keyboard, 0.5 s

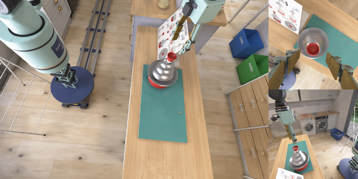R 273 484 476, 0 100 0, 32 0 -95, 84. Base. Camera 884, 7 92 39, 100 -8 0

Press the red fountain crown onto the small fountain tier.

esc
